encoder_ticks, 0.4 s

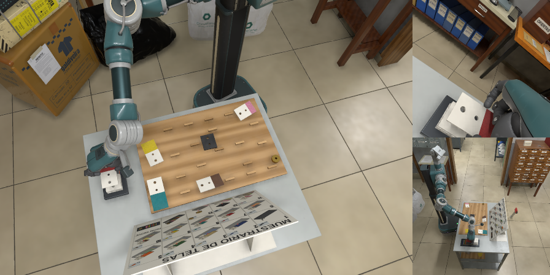R joints 42 95 -70 72 -117 63 -81, 301 -758 78, 2 1 -100, -27 -96 -1, 28, tips 16 18 107, 16 77 108, 6 45 62, -10 43 56, -22 42 51. Torso joints 677. Base. Camera 694 -665 946, -35 25 -90, 53 85 3
2520,3132,1249,2865,714,2762,1130,28,16,18,107,16,77,108,6,45,62,-10,43,56,-22,42,51,677,0,0,2048

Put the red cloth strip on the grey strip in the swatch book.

2516,3128,1246,2861,714,2756,1134,13,16,29,104,18,65,104,6,45,62,-10,43,56,-21,41,52,677,0,0,2048
